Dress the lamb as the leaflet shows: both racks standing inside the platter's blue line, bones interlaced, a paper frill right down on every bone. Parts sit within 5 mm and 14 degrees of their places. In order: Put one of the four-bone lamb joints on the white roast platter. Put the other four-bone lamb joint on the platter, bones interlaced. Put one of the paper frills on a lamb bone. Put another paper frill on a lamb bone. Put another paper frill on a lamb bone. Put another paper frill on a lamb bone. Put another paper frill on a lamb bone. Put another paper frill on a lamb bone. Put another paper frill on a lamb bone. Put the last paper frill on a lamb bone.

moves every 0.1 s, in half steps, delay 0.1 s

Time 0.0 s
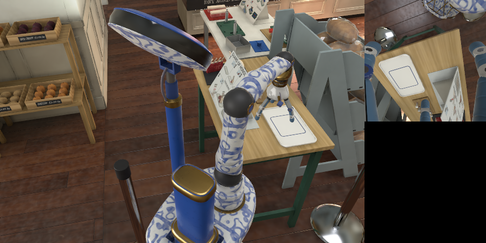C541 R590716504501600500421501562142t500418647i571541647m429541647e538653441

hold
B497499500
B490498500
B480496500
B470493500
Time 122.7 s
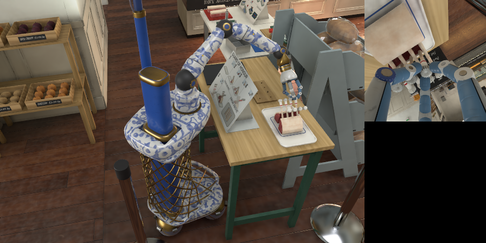C541 R639755579528573438559436451016t500485646i515508647m485508647e547679631

Rt500498500i502501500m498501500
Rt500497500i503501500m497501500
Rt500496500i502501500m497502500
R498498501m498501500
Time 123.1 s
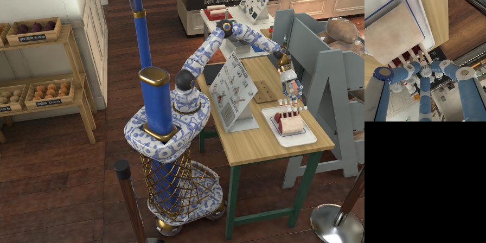C541 R639755579528573438559436451021t500482646i517509647m484509647e547679631

R494484512t500493500i505504500m495504500
R488468527t500488500i510506500m490506500
R483452539t500484500i514509500m486508500
R480440546
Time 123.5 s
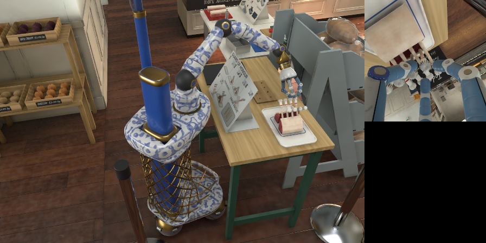C541 R638751582528573438559436451033t500474646i521512647m479512647e545677632

R481428543m493504500
R484422535
R490436526
R494456518
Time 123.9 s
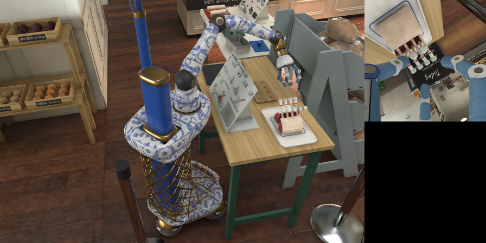C541 R634737591528573438559436451058t500463646i532519647m468519647e538671632

R498478507
hold
hold
R500500500
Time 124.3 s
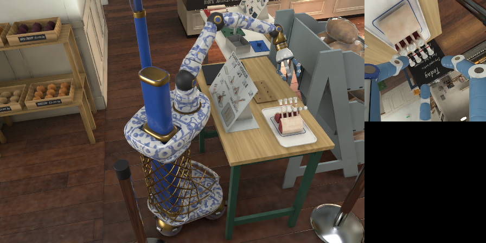C541 R633731593528573438559436451059t500462646i532519647m467519647e536669632

hold
hold
hold
hold
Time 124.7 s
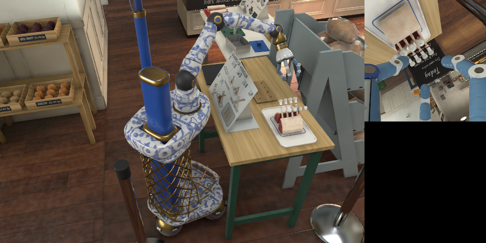C541 R633731593528573438559436451059t500462646i532519647m467519647e536669632

hold
hold
hold
hold
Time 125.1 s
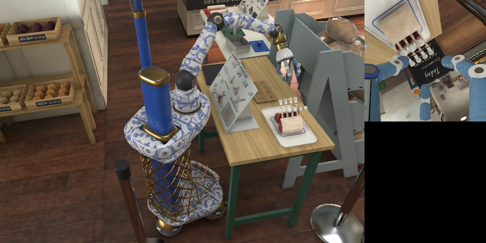C541 R633731593528573438559436451059t500462646i532519647m467519647e536669632

done
